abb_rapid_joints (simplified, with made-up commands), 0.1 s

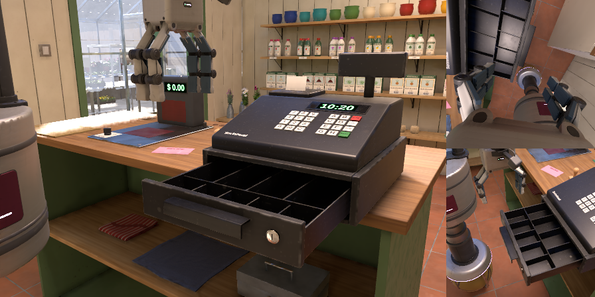R joints -34 19 113 0 48 31, 377 236 1157, 0 0 -100, 5 -100 0, 109. Torso joints 199. Camera 790 -199 1219, -58 78 -25, 80 60 -2
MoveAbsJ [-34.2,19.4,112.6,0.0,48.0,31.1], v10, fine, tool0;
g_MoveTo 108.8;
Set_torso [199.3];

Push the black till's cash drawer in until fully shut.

MoveAbsJ [-32.4,20.8,113.5,-0.1,45.6,20.4], v100, fine, tool0;
g_MoveTo 68.8;
